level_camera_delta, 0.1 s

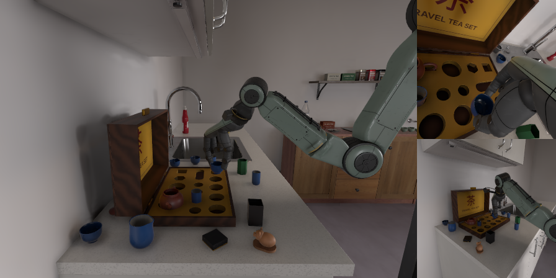R 29 244 685, 1 100 -1, -68 2 73, 25, tips 20 26 149, 19 87 150, 8 54 76, -14 51 68. Base. Camera 354, 0 23 97, 100 0 0

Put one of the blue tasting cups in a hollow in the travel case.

R496527489499500500485t500513498i501487498m500500500r500500500
